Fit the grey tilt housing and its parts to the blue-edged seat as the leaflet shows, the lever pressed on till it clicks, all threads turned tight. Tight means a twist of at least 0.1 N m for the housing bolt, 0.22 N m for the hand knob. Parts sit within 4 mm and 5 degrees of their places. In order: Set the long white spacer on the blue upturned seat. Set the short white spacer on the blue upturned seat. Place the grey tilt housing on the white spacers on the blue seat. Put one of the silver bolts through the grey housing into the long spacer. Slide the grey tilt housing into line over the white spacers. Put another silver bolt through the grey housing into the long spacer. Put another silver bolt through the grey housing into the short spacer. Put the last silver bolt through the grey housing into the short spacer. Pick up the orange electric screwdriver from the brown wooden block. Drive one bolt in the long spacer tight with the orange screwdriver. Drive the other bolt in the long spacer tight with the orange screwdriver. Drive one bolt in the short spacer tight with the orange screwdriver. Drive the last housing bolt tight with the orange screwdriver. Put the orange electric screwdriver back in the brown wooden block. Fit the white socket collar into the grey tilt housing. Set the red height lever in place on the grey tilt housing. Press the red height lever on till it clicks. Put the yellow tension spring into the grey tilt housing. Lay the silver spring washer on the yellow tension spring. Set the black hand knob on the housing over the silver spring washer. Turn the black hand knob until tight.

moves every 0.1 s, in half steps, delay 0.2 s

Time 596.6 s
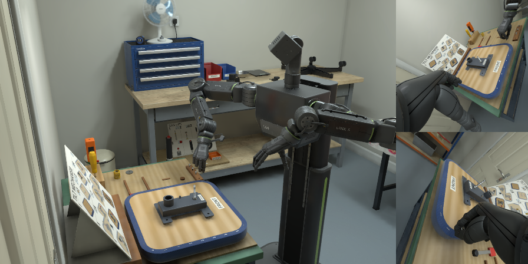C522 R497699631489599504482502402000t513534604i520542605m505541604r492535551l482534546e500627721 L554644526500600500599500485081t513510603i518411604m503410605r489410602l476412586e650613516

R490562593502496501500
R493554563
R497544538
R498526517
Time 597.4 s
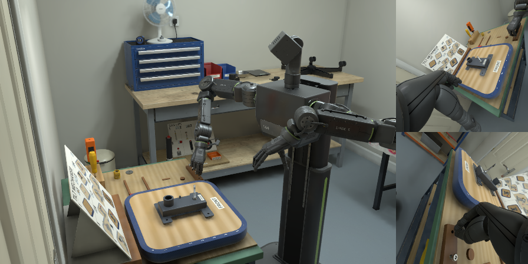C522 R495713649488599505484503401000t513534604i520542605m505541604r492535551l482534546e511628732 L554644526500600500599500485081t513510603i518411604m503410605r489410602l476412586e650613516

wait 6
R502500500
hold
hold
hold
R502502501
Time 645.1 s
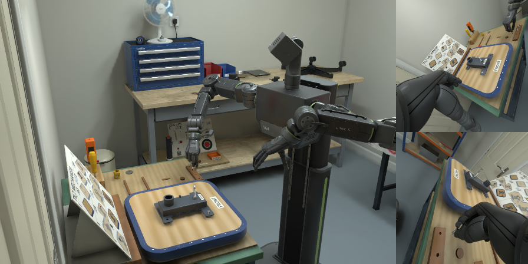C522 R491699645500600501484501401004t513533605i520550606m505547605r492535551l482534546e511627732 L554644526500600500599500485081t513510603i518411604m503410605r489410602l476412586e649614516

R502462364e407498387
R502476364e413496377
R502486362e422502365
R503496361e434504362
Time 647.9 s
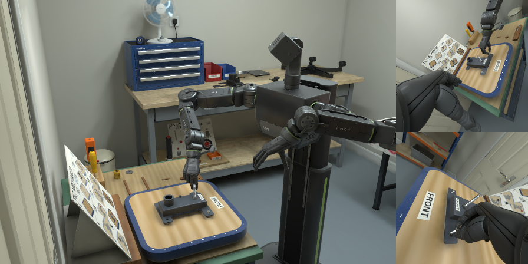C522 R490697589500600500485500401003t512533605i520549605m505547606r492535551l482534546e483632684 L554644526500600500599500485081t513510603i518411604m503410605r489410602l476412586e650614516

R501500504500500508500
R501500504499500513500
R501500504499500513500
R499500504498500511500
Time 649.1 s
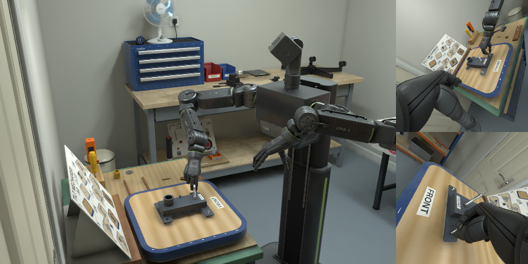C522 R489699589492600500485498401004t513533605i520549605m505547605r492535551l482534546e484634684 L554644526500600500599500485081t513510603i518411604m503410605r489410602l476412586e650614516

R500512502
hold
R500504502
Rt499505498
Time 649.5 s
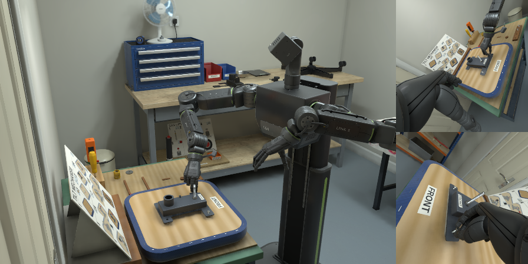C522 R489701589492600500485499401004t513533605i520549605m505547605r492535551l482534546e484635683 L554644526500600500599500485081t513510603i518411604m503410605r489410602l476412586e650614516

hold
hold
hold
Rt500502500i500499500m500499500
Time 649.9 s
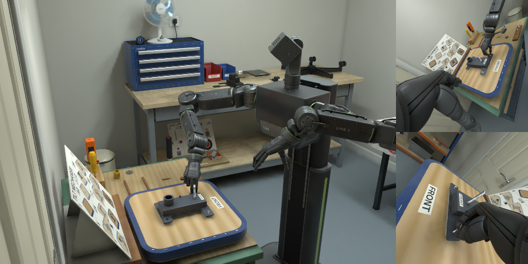C522 R489701589492600500485498401003t512533605i520549605m505547605r492535551l482534546e484635683 L554644526500600500599500485081t513510603i518411604m503410605r489410602l476412586e650614516

Rt501500500i500501500m500499500
Rt500499500m500501500
Rt500499500i500502500m500502500
Rt500498500i500502500m500503500
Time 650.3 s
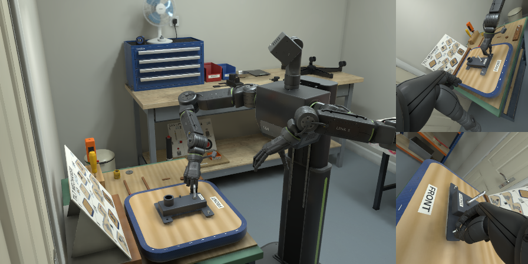C522 R489701589492600500485498401005t513532605i520550606m505547606r492535551l482534546e484635683 L554644526500600500599500485081t513510603i518411604m503410605r489410602l476412586e650614516

Rt500497500i500503500m500503500
Rt500492500i500506500m500507500r500500502l500500501
Ri500504500
Ri500502500
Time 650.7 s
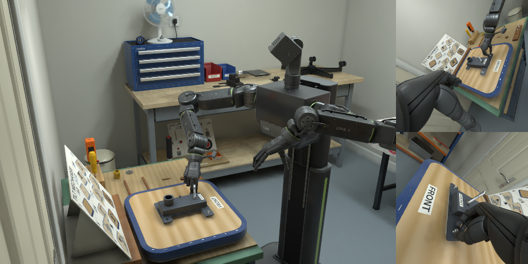C522 R489701589492600500485498401010t512529605i520553606m505551606r492535551l482534546e484635683 L554644526500600500599500485081t513510603i518411604m503410605r489410602l476412586e650614516

Rr500500502l500500501
Rl500500501
Rr500500502l500500501
Rl500500501
Rl500500501
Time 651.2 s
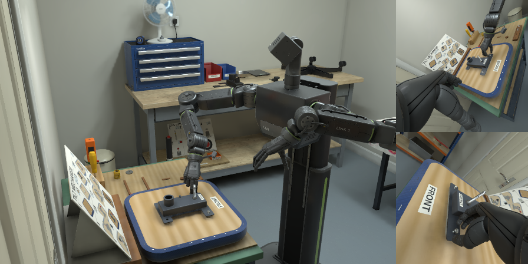C522 R489701589492600500485498401021t512523605i520556606m505556606r492534555l482534548e484635683 L554644526500600500599500485081t513510603i518411604m503410605r489410602l476412586e650614516

Rr500499501l500500501
hold
Rl501499501
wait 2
R502490501
R501482506
R501472520
R500472543
R497480575501500498500e512476567
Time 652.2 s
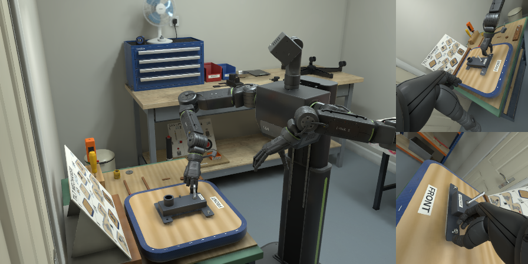C522 R489700589492600500485498401021t512523605i520556606m505556606r492533555l482533550e484634684 L554644526500600500599500485081t513510603i518411604m503410605r489410602l476412586e650614516

R496492602
R495504623501500496500
R496512635
R495514641501500496500
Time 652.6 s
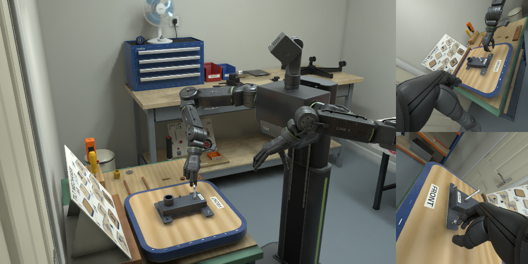C522 R489697601493600500485499401021t512523605i520556606m505556606r492533555l482533550e487631698 L554644526500600500599500485081t513510603i518411604m503410605r489410602l476412586e650614516

R495516641501500496500
R497516641501500496500
R497516641501500496500
R497516641501500496500
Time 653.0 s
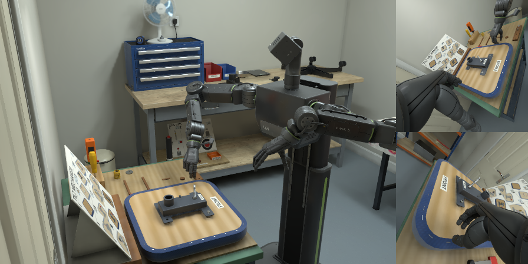C522 R488699624495600500485499401021t512523605i520556606m505556606r492533555l482533550e498629719 L554644526500600500599500485081t513510603i518411604m503410605r489410602l476412586e650614516

R495516641501500496500
R495516639501500496500e601486578
R494516637501502496500e601490568
R495520623
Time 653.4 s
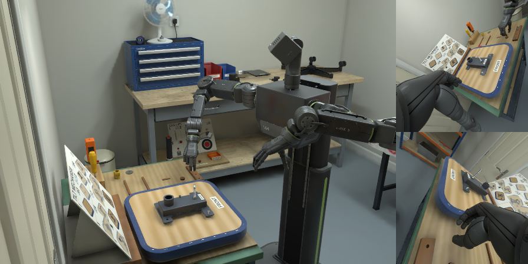C522 R488702646497600500485499401021t512523605i520556606m505556606r492533555l482533550e515627735 L554644526500600500599500485081t513510603i518411604m503410605r489410602l476412586e650614516

R496526604501500498500
R499528572
R500526543
R501516520
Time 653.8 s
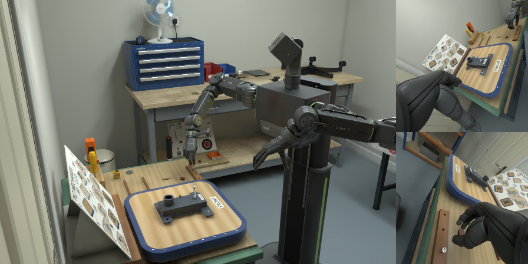C522 R487705666499600500484500401021t512523605i520556606m505556606r492533555l482533550e527626742 L554644526500600500599500485081t513510603i518411604m503410605r489410602l476412586e649614516

hold
hold
hold
hold
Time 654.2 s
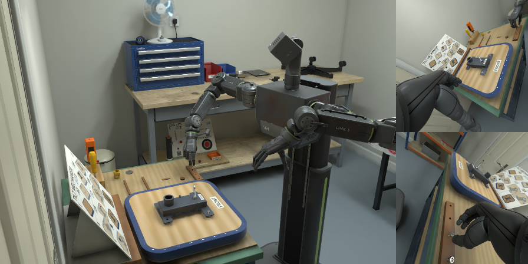C522 R487708670499600500485500401021t512523605i520556606m505556606r492533555l482533550e528626742 L554644526500600500599500485081t513510603i518411604m503410605r489410602l476412586e649614516

hold
hold
hold
R502500500
hold
hold
R502498500
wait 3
R500506502
R500516502500500498500
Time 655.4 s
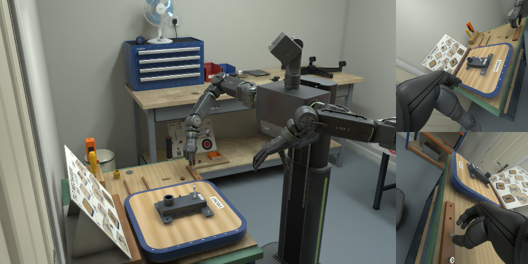C522 R487708669499600501485500401021t512523605i520556606m505556606r492533555l482533550e527626742 L554644526500600500599500485081t513510603i518411604m503410605r489410602l476412586e649614516

R499528502
R499534502
R499532502
R502522500
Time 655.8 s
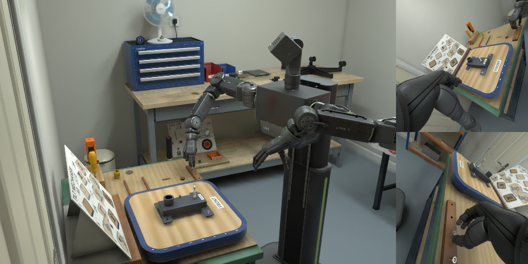C522 R487712670500600500485500401021t512523605i520556606m505556606r492533555l482533550e525626741 L554644526500600500599500485081t513510603i518411604m503410605r489410602l476412586e649614516

R502512501
hold
hold
hold
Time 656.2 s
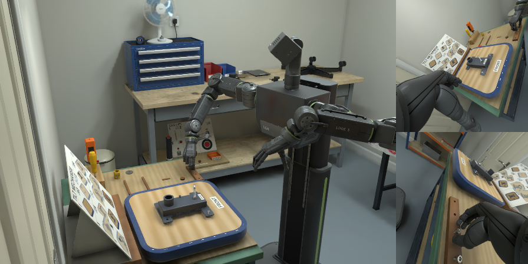C522 R487715670500600500485500401021t512523605i520556606m505556606r492533555l482533550e523627740 L554644526500600500599500485081t513510603i518411604m503410605r489410602l476412586e650614516

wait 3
Rt500507500i500494500m500494500
hold
Rt500507500i500494500m500494500
Rt500507499i500494499m500493499
Rt500506499i500494499m500494499
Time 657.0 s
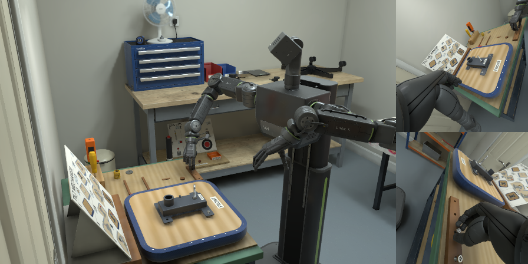C522 R487715670500600500485500401009t512529605i520550606m505551606r492533555l482533550e523627740 L554644526500600500599500485081t513510603i518411604m503410605r489410602l476412586e649614516

Ri500494500m500494500
Ri499499500m500498499
Rt501506498m500498498r500501498l500501499
Ri499500499r500500498l500500498
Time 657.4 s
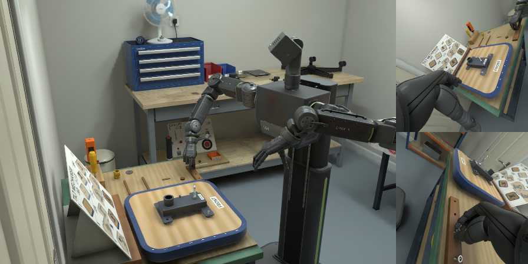C522 R487715670500600500485500401004t512530605i521546606m505547607r492533555l482533550e523626740 L554644526500600500599500485081t513510603i518411604m503410605r489410602l476412586e649614516

Rr500500497
Ri499498499l500500498
R502496500
R502492500
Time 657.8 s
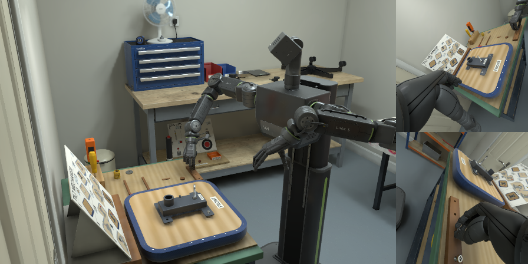C522 R487715670500600500485500401004t513532605i520548606m506548605r492534553l482533548e523627740 L554644526500600500599500485081t513510603i518411604m503410605r489410602l476412586e649614516

R502488500t499504499i500497499r500501499l500501499
hold
R500492502
hold
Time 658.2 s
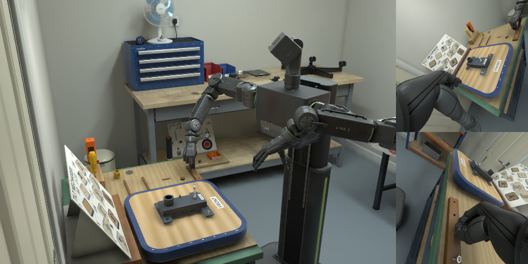C522 R487714669500600500485500401004t513531605i520548605m506548605r492534552l482534546e524626740 L554644526500600500599500485081t513510603i518411604m503410605r489410602l476412586e649614516

hold
hold
R502492500
R502484500
R501470498
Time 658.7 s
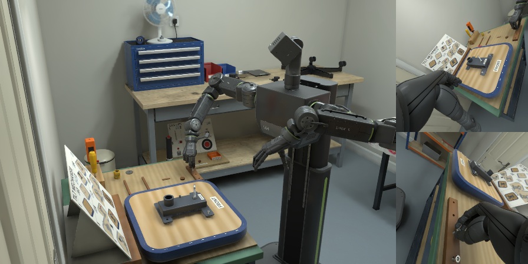C522 R487713670500600500485500401004t512531605i520547605m506548605r492534551l482534546e524626741 L554644526500600500599500485081t513510603i518411604m503410605r489410602l476412586e649614516

R500458490500502500500
R495450470500506500500
R487446446500512500500t501505498i499499499
R480448416500518500500
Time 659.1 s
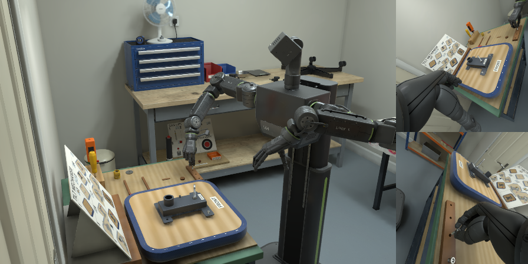C522 R486707668500600500484501401004t512531605i520547605m506548605r492534551l482534546e526625742 L554644526500600500599500485081t513510603i518411604m503410605r489410602l476412586e649614516

R472450394498524500500
R471452379498526500500
R469452372498528500500
R471452371498528500500
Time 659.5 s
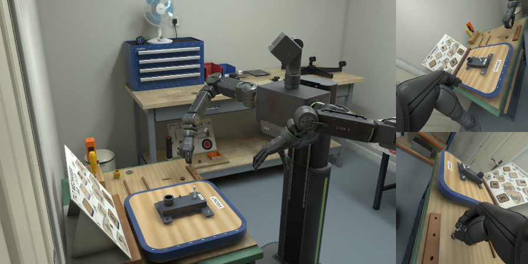C522 R482700653501600501473501404004t513532604i520548605m506548605r492534551l482534546e517626736 L554644526501600500599499485081t513510603i518411604m503410605r489410602l476412586e649614516

R470452369498530500500
R470452369499530502500e408500401
R472454369499530502500e414496391
R472454369499528502500e420492382
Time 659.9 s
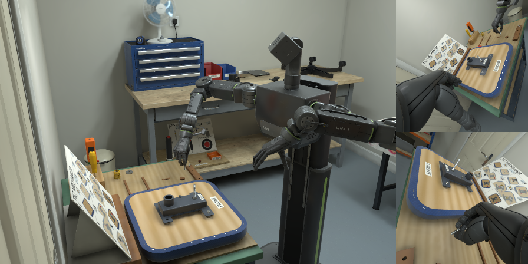C522 R477692632501600501458501409004t513532604i520548605m506548605r492534551l482534546e502627723 L554644526500600500599500485081t513510603i518411604m503410605r489410602l476412586e650614516

R477458370498528500500e429490375
R478462367498528500500
R482464366498528500500
R484466366498526500500
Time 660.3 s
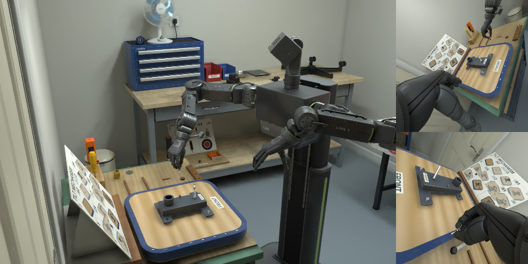C522 R472685610500600500444501417004t513532604i520548605m506548605r492534551l482534546e489626704 L554644526500600500599500485081t513510603i518411604m503410605r489410602l476412586e650614516

R487468363498526500500
R487470363500526500500t499504499
R489470363500526502500e492490348
R490472365500526502500e504486347
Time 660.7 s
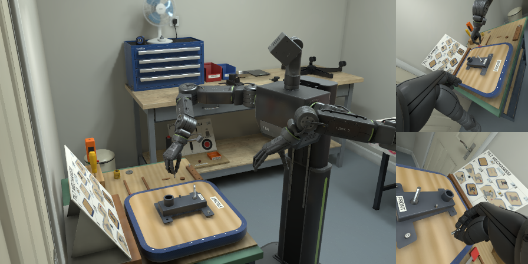C522 R469680588501600500433500426004t513532604i520548605m506548605r492534551l482534546e483625681 L554644526500600500599500485081t513510603i518411604m503410605r489410602l476412586e650614516

R490472365499526502500
R490472365498526500500
R490476367498526500500
R491490379498522500500
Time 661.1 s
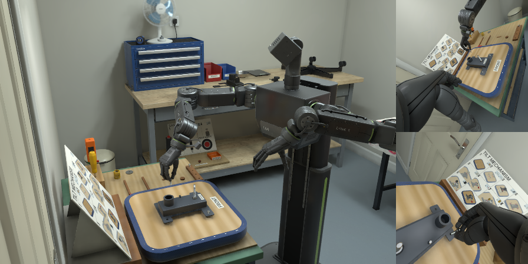C522 R466676565500600501423500437004t512531604i520548605m506548605r492534551l482534546e484623656 L554644526500600500599500485081t513510603i518411604m503410605r489410602l476412586e650614516

R492510397499520502500
R494546425499514502500
R495578454e538542435
R497602480500504500500e529552458
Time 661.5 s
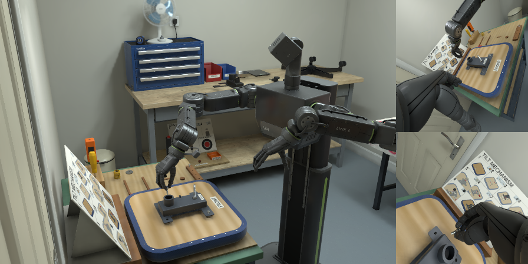C522 R465676546500600500416500446004t512531604i520548605m506548605r492534551l482534546e491625635 L554644526500600500599500485081t513510603i518411604m503410605r489410602l476412586e650614516

R497606497e521554476
R499590504e516548488
R499564504e512536491
R499536504
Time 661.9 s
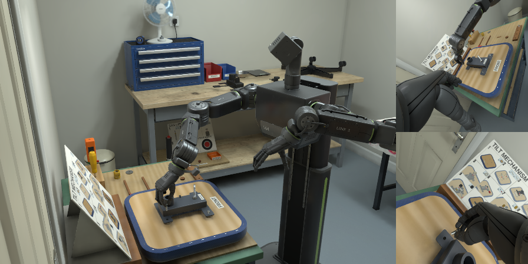C522 R464692543500600501415500448004t512531604i520548605m506548605r492534551l482534546e495633630 L554644526500600500599500485081t513510603i518411604m503410605r489410602l476412586e650614516

hold
hold
hold
R501498504
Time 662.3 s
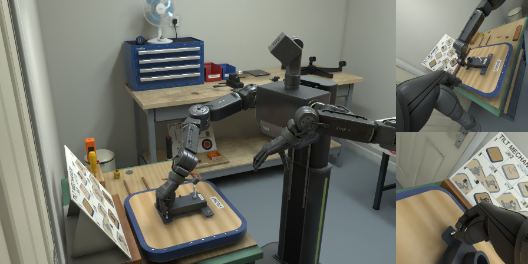C522 R464697544500600500415500448004t512531604i520548605m506548605r492534551l482534546e496636630 L554644526500600500599500485081t513510603i518411604m503410605r489410602l476412586e650614516

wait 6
R499498506
hold
hold
hold
hold
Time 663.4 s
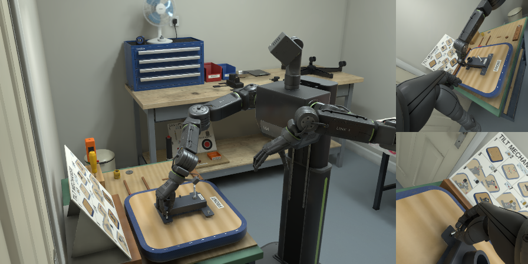C522 R464697544500600500415500448004t512531604i520548605m506548605r492534551l482534546e496635630 L554644526500600500599500485081t513510603i518411604m503410605r489410602l476412586e650614516

R501500504
R501500506
R501502506
R501504506
R501508504
R500510502
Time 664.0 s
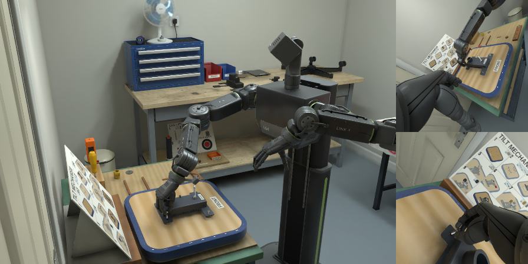C522 R464697544500600500415500448004t512531604i520548605m506548605r492534551l482534546e495636630 L554644526500600500599500485081t513510603i518411604m503410605r489410602l476412586e650614516

R500510502
R500510502
R500510502
R502510501
